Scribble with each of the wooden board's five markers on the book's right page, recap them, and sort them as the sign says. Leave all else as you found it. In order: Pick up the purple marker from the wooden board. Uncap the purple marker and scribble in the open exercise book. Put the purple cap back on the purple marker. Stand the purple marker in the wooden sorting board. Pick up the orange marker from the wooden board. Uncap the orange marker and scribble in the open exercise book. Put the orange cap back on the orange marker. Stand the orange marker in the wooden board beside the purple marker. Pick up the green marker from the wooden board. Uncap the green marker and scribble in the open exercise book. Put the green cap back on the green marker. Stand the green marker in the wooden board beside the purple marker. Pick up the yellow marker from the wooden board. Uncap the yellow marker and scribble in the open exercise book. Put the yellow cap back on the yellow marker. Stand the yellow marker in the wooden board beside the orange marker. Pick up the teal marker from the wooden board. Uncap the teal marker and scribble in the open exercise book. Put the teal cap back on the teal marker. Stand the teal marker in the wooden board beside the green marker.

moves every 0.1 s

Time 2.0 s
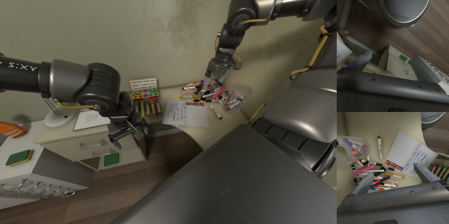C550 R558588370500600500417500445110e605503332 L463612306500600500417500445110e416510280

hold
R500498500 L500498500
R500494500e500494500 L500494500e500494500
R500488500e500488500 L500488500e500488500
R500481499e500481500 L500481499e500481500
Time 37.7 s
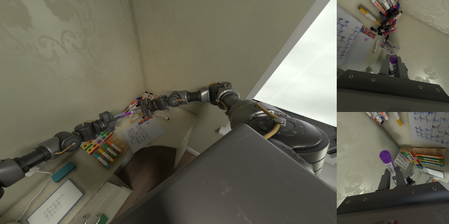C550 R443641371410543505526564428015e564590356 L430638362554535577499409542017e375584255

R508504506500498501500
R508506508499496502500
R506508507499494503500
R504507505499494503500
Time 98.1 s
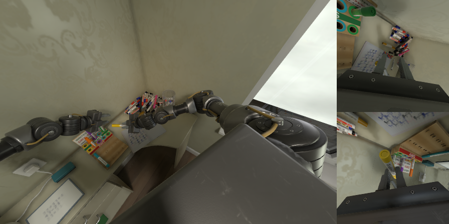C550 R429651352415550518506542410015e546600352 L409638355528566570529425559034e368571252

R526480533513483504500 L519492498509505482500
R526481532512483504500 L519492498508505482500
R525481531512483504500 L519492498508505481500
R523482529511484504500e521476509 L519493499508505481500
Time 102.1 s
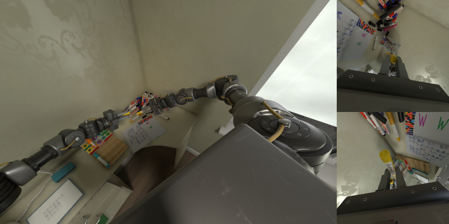C550 R457647376413549501539571442015e571583358 L435637364557535574499410543017e378592254

R505510495518492491500 L500506498498500503500
R505510495518492491500e495488505 L501512496497500505500
R507510497518492491500 L502517495495500508500
R506509497518492491500 L502521494494500510500
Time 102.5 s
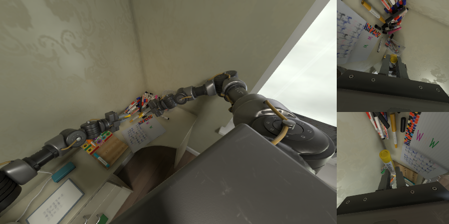C550 R459651375419558505553577465015e569578359 L436643362554543572506412547017e379591255

R506510497518492491500 L501521495493500511500
R506509496517492491500 L501523494493500511500
R506509497517492491500 L501523493493500511500
R506509497518492491500 L501523493493500511500
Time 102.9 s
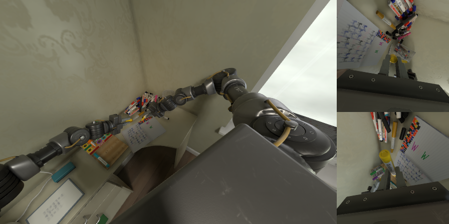C550 R461654373425566511565575489015e568576360 L436652360547556568519419555017e380589258

R507509497518492491500 L501522494493500510500e507492512
R507509497518492491500 L501523494493500511500
R507509497517493491500 L500523493493500511500
R506509497518493491500 L501522493493500511500
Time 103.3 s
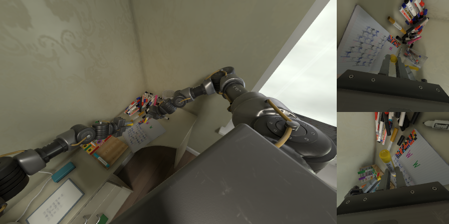C550 R464658372432571520573567514015e566575361 L436660358538568562530427562017e383587263

R506508497518492491500 L500522493492499511500
R505508497518492491500e490497502 L501522493493500511500
R506508498517492491500 L501523493493500511500
R506508498518492491500 L501523493493500511500
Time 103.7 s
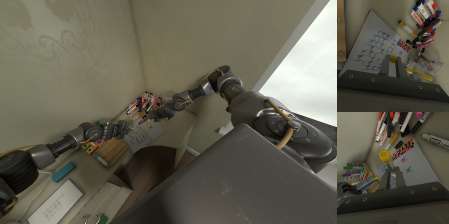C550 R466661372438573530578551536015e562575362 L436669355527579555539439568017e388587267

R506509497518492491500 L500523493493500511500
R506509497518493491500 L500523493493500510500
R506508498517492491500 L501524494494500508500
R506507497518492491500 L501523496496499505500
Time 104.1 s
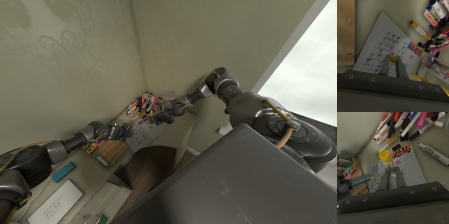C550 R469665371443571541578531555015e559576361 L437679353517586548546450573017e395588272

R506507498518492491500 L500520498
R506508497518493491500e496513496 L500513500500500501500
R505508498517493492500e498516495 L500509500
R504516497514494493500e499523492 L500505500
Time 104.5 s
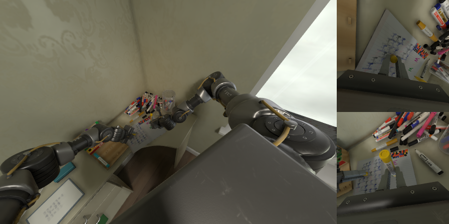C550 R471668370447567552574507567015e558581360 L437683353516586548547451573017e399591272

R503522499510495495500e499525491
R502520500506497498500e498521492 L500503500
R500513499e498512495
R494505493e494507497
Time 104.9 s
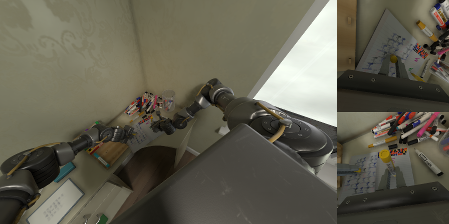C550 R471674370447564556572499569015e557588358 L436684353516586548547451573017e399592273

R488504486
R483504480
R484504480
R495504490
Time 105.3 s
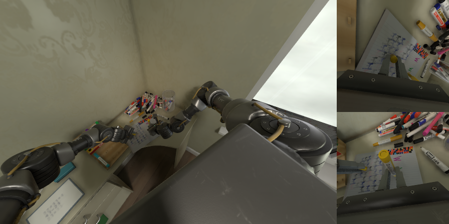C549 R467674364448564557572498569015e552591357 L437684353516586548547450573017e399592273

R508504503
R517504512
R520504514
R510504505
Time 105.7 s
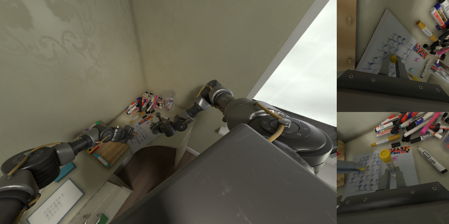C549 R471674367446564555572501570015e556590357 L437684353516586548547450573017e399592273

R497504493
R488504483
R486504480
R496504490
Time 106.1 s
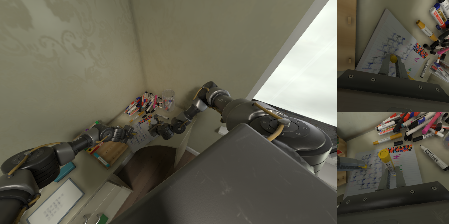C549 R468674362447564556572499569015e553592356 L437684353516586548547450573017e399592273

R508504503
R517504512
R522504516e524498500
R516504512e518502498
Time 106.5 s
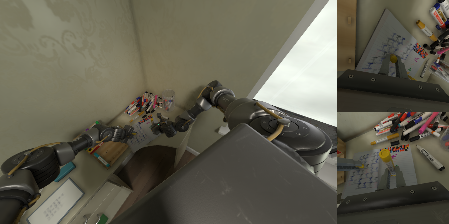C549 R473674366446564555572501570015e558591357 L437683353516586548547450573017e399592273

hold
hold
hold
R502494502 L500494500
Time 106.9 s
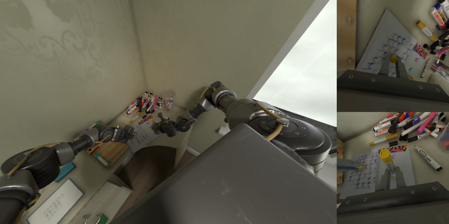C549 R474674366446564555572501570015e561591356 L437683353516586548547450573017e399592273

R502485502498501499500 L500483500500500499500
R497479503492504503500 L500468505504500494500
R495481502486506506500 L499460507508500488500
R493486502483508508500 L498458509510500483500
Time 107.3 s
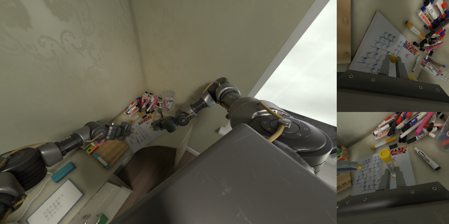C550 R473667367446568550575512565015e564587357 L437671354524581553541442570017e392588270

R493489502482508509500 L498460510511500482500e473495481
R492492504481508509500 L499462511512500482500
R493493504481508509500 L500462512512500482500
R494492504482508509500 L500463510512500482500
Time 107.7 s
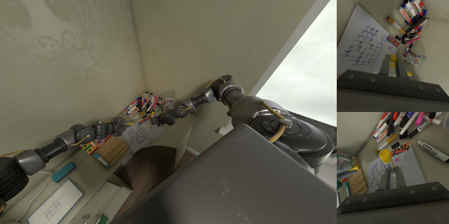C550 R470664368442572539579536550015e567584358 L436657359542564564525424560017e383587262

R493492502482508509500 L498462510512500482500
R492491503482508509500 L498462509512500482500
R492492503482508509500 L497463510512500482500
R493492504482508509500e503496501 L498468509510500485500
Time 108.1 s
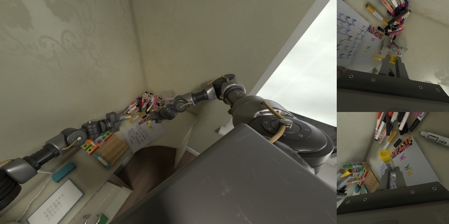C550 R468661370437573528577555531015e569582358 L435642363554542573505412547017e379590256

R493492503482508509500e503496501 L499477506507501489500
R493490503482508509500e503496501 L500487503504500494500
R492490504482508509500
R492490503482508509500
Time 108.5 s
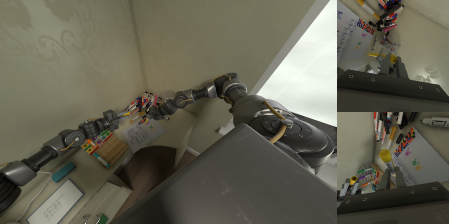C550 R465657371431570517572569507015e570581359 L435637364557535574499410543017e378592254

R492491504482508509500 L500500500
R493491503483508509500
R493490504483508510500
R492490503482508510500
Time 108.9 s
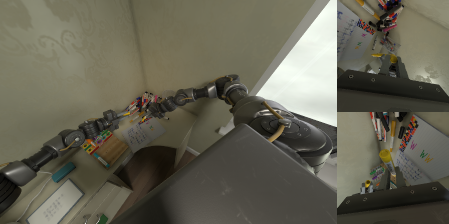C550 R462653372424564509562576482015e571582358 L435638364557535574499410543017e378592254

R492490505482508510500
R492490504482508509500
R493490504482508509500
R493489504482508509500
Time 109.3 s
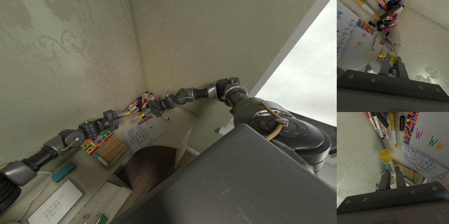C550 R459650374417556503549576457015e572585357 L435638364557535574499410543017e378592254

R493490504482508509500
R492489505483508509500
R491490504483508509500
R487488501484507509500
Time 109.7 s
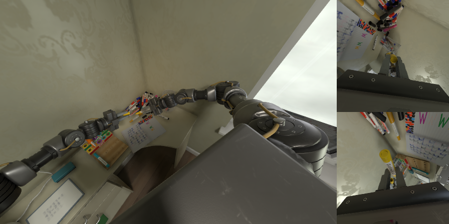C550 R456646376411546501535568436015e572588355 L435638364557535574499410543017e378592254

R483489496486506507500
R478489490492504504500e488504501
R476491486
R475492484
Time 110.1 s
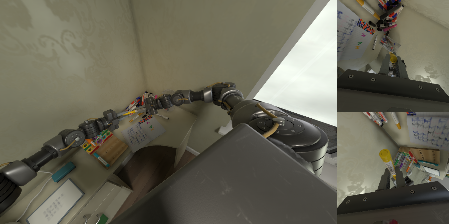C550 R447642372409541500528563428015e568590355 L435638364557535574499410543017e378592254

R476493484
R478493486
R480494486
R482494487499499501500
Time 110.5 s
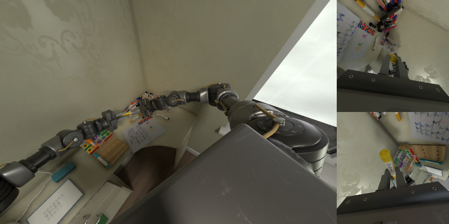C550 R441640368409542502528563428015e563591355 L433637363557535575499410543017e377592253

R483494486
R485494488
R489495489
R496497494
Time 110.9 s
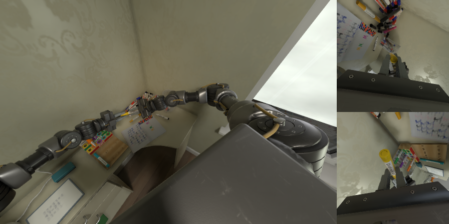C550 R439640368410543502528563427015e562591356 L432637362556535575499410543017e376591252

R503499498
R508502503
R511503505
R508503505
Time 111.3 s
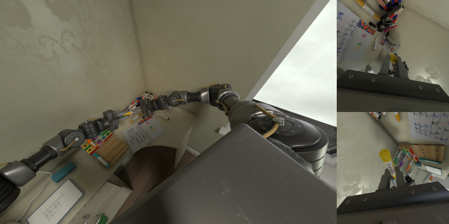C550 R443640369409541500528563427015e564592355 L435638364556535575499410543017e378592254

hold
R502501501
hold
hold
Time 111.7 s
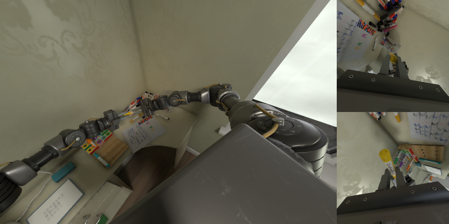C550 R443640369409541500528563427015e565592355 L436638364556535575499410543017e379592255

R503501501500500500512
hold
R502500501
hold
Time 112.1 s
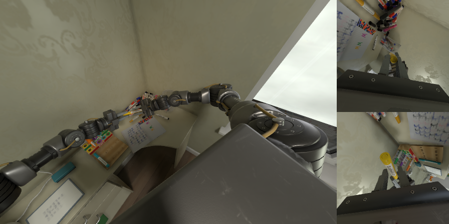C550 R443641370409541500528563427027e565592355 L435637364557535574499410543017e378592254

R501499500 L498501500
R502498498 L497504502500500501500
R504494496 L492506498498500504500
R506491492e508492502 L487506490495499510500
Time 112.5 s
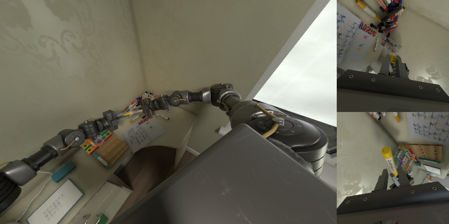C550 R445639369409541500528563427027e566591355 L433639363556538574502410544017e378592254

R503492487498503499500 L480504481493497515500
R494499479495507498500 L479502476492497518500
R487507474492510497500 L478502474492497519500e480470492
R483511472491511497500 L478502474491497519500
